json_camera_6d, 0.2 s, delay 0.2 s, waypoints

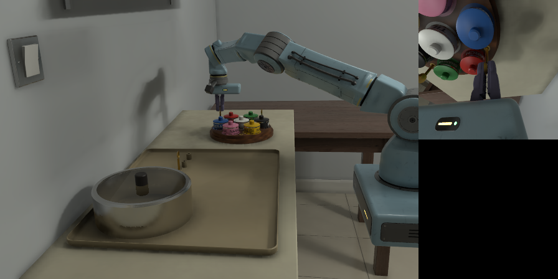R 38 -117 1570, 4 95 30, -99 -1 17, 4. Base. Camera 457, -5 -95 -30
{"arm": {"position": [0.038, -0.117, 1.570], "rotation": [-0.163, 0.300, -0.940, -0.986, -0.013, 0.167], "gripper": 0.004}, "base": [0.000, 0.000, 0.000]}

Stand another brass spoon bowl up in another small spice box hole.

{"arm": {"position": [0.038, -0.111, 1.572], "rotation": [-0.163, 0.297, -0.941, -0.986, -0.010, 0.167], "gripper": 0.001}, "base": [0.000, -0.001, 0.000]}
